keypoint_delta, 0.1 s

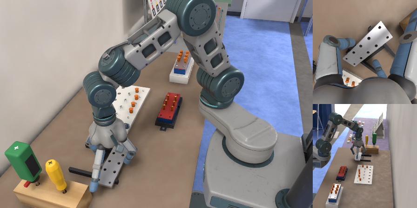R -142 596 478, 0 100 1, -96 0 27, 74, tips 0 -47 157, 124 0 138, 0 46 157, -124 0 138. Base. Camera 654, 0 63 78, 100 1 0

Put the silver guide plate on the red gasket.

R501522500495499501504499499t500500500i500500500m500500500r500500500 B500500500
